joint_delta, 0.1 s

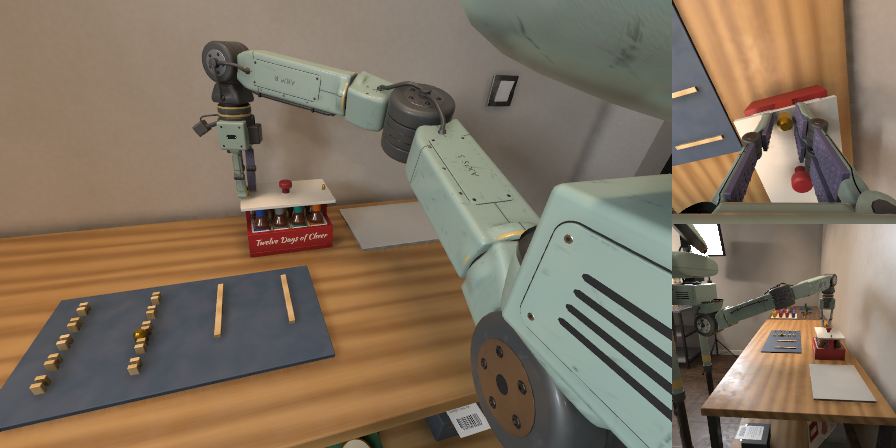R joints 10 110 -90 63 -72 99 -21, 797 247 143, 0 0 -100, 97 -25 0, 26. Torso joints 619. Base. Camera 131 222 418, 83 -24 -50, -26 -97 3

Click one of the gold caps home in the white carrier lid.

R500500500500500500500504 B500500500
